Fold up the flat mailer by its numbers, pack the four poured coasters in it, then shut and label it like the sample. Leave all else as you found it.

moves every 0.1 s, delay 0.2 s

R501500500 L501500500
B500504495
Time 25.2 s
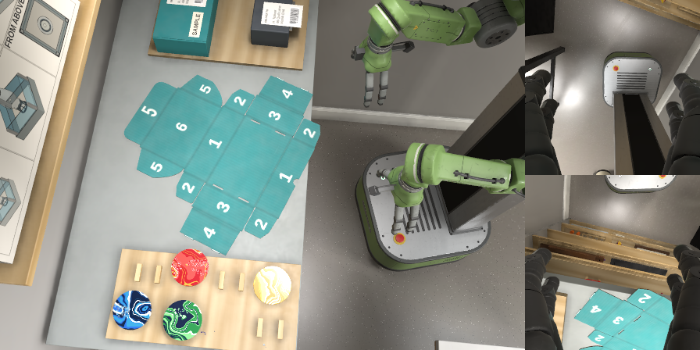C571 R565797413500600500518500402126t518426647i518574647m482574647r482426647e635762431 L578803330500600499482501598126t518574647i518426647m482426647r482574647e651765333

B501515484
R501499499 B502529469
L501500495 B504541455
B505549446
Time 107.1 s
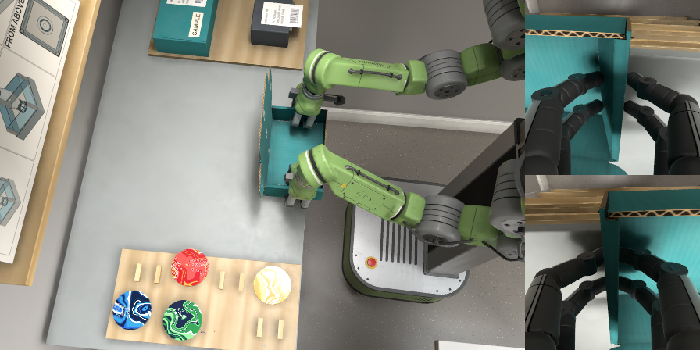C571 R522820396484599501492500400003t519490643i518509643m482509643r482490643e607774401 L518818342486599507492506400022t518521647i518483646m482481646r482521646e596778310

Lm500499500
Li500501500
L501501498t500496500i500501500m500504500r500497500
L501501497t500494500i500500501m500505500r500496500
L500501496r500496500
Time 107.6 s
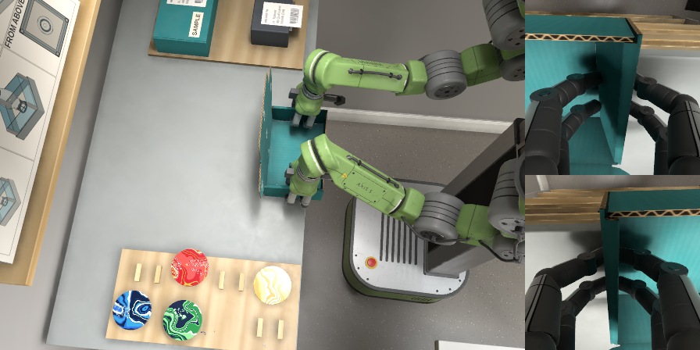C571 R522820396484599501492500400003t519490643i518509643m482509643r482490643e607774401 L518819342485599501493500400024t518521647i518482646m482479647r482521646e596778312

L500501495t500501500i500501500m500500499r500495500
L500502495i500501499m500500499r500495500
L500502495i500502499r500495500
L501502495t500491497i500513496m500512496r500491496
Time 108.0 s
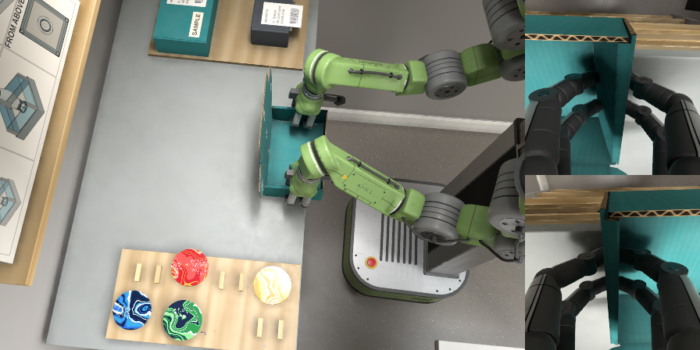C571 R522820396484599501492500400003t519491643i518510643m482509643r482490643e607774401 L518819341485599501492500400023t518518647i518478647m482480647r482518647e596778312

Lt500479492i500529489m500528489r500477489
R501501500 Lt500472486i500541479m500540479r500466479
R501499500 L500501497t500475487i500541478m500540478r500464478
R501497500 Lt500476487i500538479m500537479
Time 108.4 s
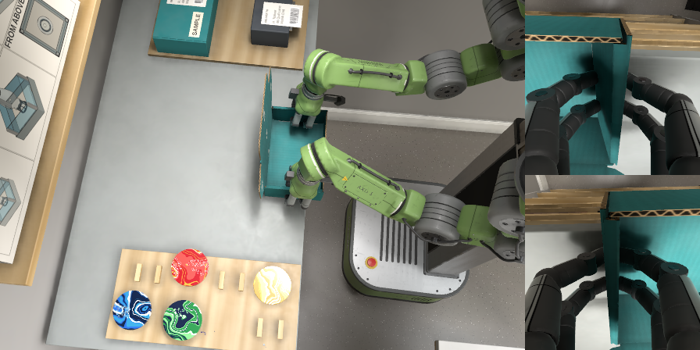C571 R522820396484599501493500400003t519491643i518510643m482509643r482491643e607774401 L518819340484599502492500400019t518514646i518479646m482480646r482514646e596778311

Rt499519489i501476488m501473485r501530480 Lt500481489i500526486m500527485r500470481
R502498500 L501499500
hold
hold
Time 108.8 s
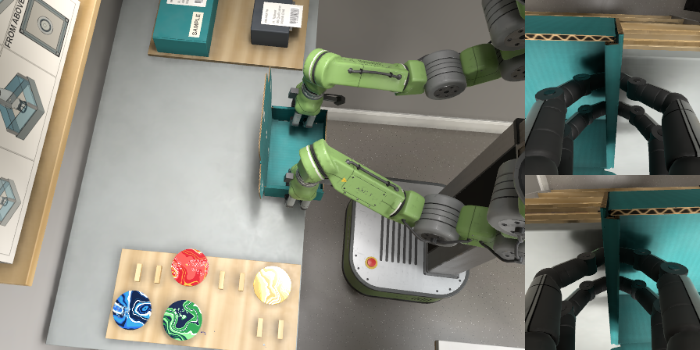C571 R522819396485599501493500400003t519490643i518510643m482509643r482491643e607774401 L518819339485599501493500400003t518509644i518490643m482490643r482509644e596779311

hold
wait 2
L502498499
hold
hold
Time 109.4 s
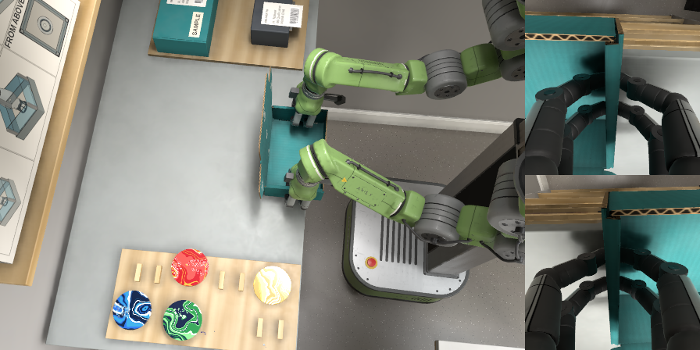C571 R522819396485599501492500400003t518491643i518510644m482509643r482491643e607774401 L518819339485599501493500400003t518509644i518489643m482490643r482508644e597779311

hold
B505502501
B516508503
L500500499 B529515506
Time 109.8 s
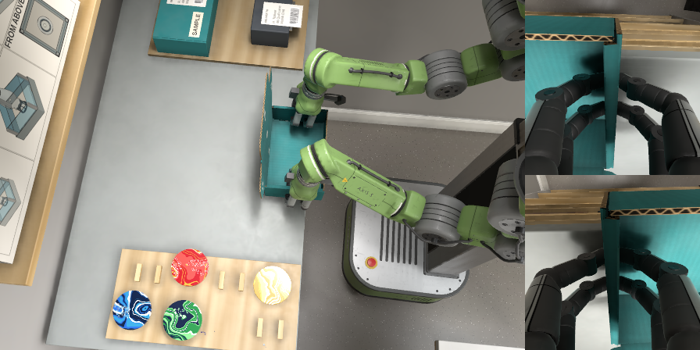C571 R522819396485599501492500400003t518491643i518510644m482510643r482491643e607774401 L518819339485599501493500400003t518508643i518489643m482489643r482508644e597778311

B537519508
B538520508
Ri500473485m500471483r500528482 B532517507
B520510504
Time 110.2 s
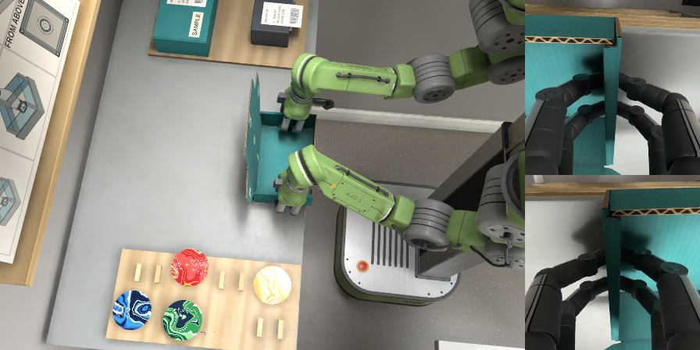C571 R511819390484599500494499400003t518491642i518511644m482510644r482492642e595774396 L508818333484599501494500400003t518508643i518489644m482489644r482508644e586778306

hold
hold
hold
hold
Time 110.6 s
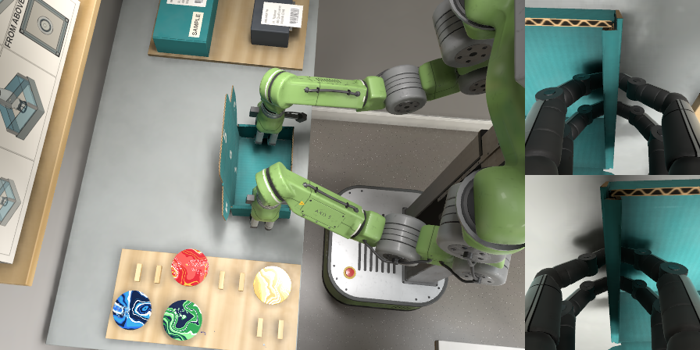C571 R498820383485599501495500400003t518492642i518511645m482510644r482492642e585774392 L496820326486599501496501400003t518508643i518489644m482489644r482508644e577778301

hold
R494502497
L498501499500500500500
hold
